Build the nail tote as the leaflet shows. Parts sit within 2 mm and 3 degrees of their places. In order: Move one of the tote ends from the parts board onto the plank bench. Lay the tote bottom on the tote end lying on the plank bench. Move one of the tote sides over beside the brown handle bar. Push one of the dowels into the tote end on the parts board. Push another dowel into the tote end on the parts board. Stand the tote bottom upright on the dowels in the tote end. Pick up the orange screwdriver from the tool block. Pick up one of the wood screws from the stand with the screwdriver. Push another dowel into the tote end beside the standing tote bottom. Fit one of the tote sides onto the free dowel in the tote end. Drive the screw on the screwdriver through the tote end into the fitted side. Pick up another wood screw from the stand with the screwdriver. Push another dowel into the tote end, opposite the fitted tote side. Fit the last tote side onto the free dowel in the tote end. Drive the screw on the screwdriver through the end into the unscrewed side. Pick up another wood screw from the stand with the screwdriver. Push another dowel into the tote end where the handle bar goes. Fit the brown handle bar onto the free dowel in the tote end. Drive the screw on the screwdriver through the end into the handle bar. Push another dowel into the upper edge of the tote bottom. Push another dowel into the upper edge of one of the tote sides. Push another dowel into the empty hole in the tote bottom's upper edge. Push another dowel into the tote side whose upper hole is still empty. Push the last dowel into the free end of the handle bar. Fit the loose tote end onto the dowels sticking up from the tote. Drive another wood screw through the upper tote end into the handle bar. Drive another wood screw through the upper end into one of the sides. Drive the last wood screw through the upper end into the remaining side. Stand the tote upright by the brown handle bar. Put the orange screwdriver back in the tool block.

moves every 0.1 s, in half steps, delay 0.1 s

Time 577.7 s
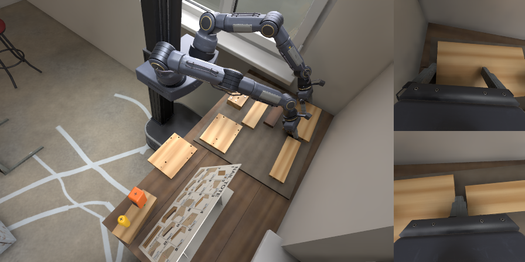C557 R659734402550579465445498417000e554664429 L688731451544578455439488421110e604638501

R487466519503498497500 L466468477
R466470517503500497500 L446470474497508503500
R446476518 L428478471497510503500e483460511
R428484516506502496500 L412484467497512503500
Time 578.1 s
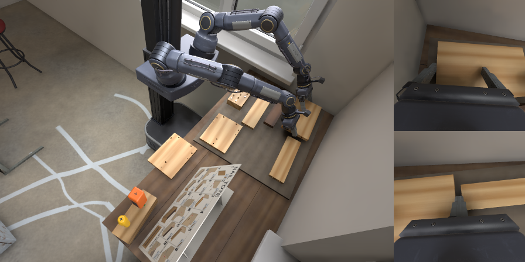C557 R655729402550579464444497417000e551655424 L684726450543578455439488422110e600632501

R415490516506502496500 L401490468494512504500
R413492515505502498500 L397494468494512504500
R412492514505502498500e461428490 L395496467496512505500
R412494514505502498500e463434497 L395494466497512503500
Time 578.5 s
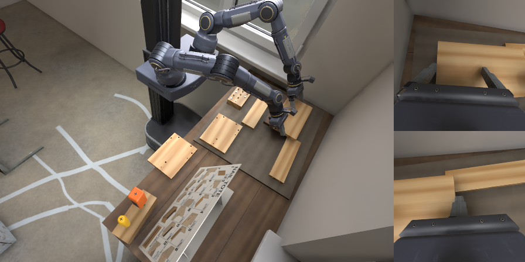C557 R635727401548579462440498420000e542639418 L666724448541578453436488424110e597623505

R413494515503502497500e463442497 L397494468497512503500
R413494515503504497500 L396494470494512504500
R412492514505504498500 L392494469494514504500
R415494516505502498500 L394494469
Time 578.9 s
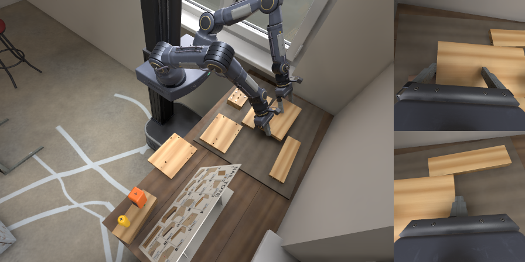C557 R615726400547578459437497423000e534625417 L649724445539578451433488427110e597617512

R416494514505502498500 L397492468496512505500e505496517
R420494515 L399492469496512505500e499496508
R427494513506500496500 L404494471496514505500e500498504
R451494516506500496500 L424496476e505504504
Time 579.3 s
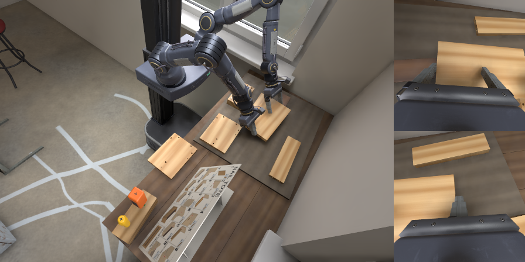C557 R597726398545579458434497425000e525618414 L632723442537578450430489429110e598615517

R472494517503500497500 L444494479494510504500e504504501
R490496520 L462496482e504504500
Le504504500
R510494519
